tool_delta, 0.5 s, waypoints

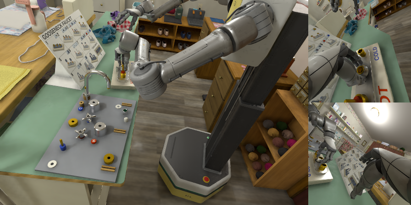R -132 448 1217, -40 79 -47, -52 -62 -59, 104, tips 9 -10 133, 25 112 135, 6 113 135, -11 113 131. L -107 575 954, 0 100 0, 45 0 -89, 42, tips 14 -21 134, 26 -79 135, 7 -79 135, -11 -45 68. Base. Camera 1479, 8 66 75, 99 -12 0

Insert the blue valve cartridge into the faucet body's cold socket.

R500500500t500500500i500500500m500500500r500500500 L497513426500500499499t500500500i500500500m500500500r500502504 B500500500
